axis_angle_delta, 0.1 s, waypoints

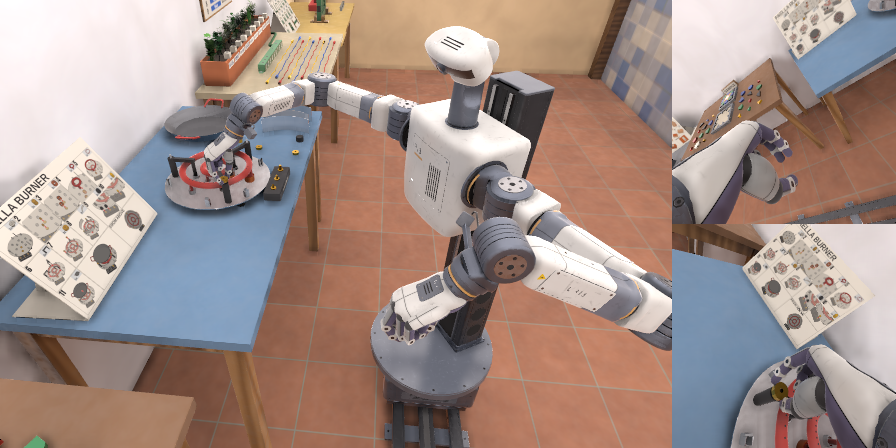R 601 -371 115, 0 0 -100, 100 2 0, 2, tips 1 34 124, 29 57 125, 7 45 70, -10 42 62, -21 41 56. L 420 410 223, 0 -1 -100, -94 34 0, 25, tips 15 -27 124, 24 -67 126, 7 -67 126, -10 -40 66, -21 -40 60. Base. Camera 709 778 819, -30 -72 -63, -92 39 -1

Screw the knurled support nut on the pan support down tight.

right position: 0.0 0.0 0.0; rotation: -0.26 -0.69 -0.67 0.3; gripper: 0.1; thumb: 0.9 0.6 -0.1; index: -0.6 -0.6 -0.2; middle: 0.0 0.0 -0.1; ring: 0.0 0.0 -0.1; little: 0.0 0.0 0.0
left position: 0.0 -0.1 0.0; gripper: 2.5; thumb: 0.0 0.0 0.0; middle: 0.0 0.0 0.0; ring: 0.0 0.0 0.0; little: 0.0 0.0 -0.1
base: 0.0 0.0 0.0
